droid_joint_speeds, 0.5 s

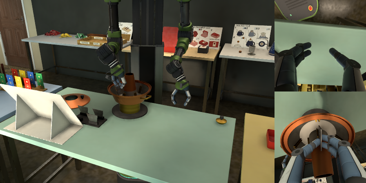R joints 1 -12 113 38 -91 135, 354 -143 199, -30 10 -95, -56 -83 9, 0, tips 0 -7 145, 12 9 146, -12 8 147. L joints -18 -33 103 -45 -64 -69, 281 229 62, 21 -7 -97, 34 94 0, 48, tips 0 33 146, 12 -32 146, -12 -32 147. Torso joints 824. Base. Camera 1671 61 736, -92 -7 -40, -8 100 -1

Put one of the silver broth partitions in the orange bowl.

[0.00, -0.01, -0.15, 0.02, 0.11, -0.12, 1.00, 0.000, 0.000, 0.000, 0.000, 0.000, 0.000, 0.000, -0.004, -0.003, 0.00, 0.00, 0.00, 0.00, 0.00, 0.00, 0.62, 0.000, 0.000, 0.000, 0.000, 0.000, 0.000, 0.000, 0.000, 0.000, 0.000, 0.000, 0.000, 0.000]
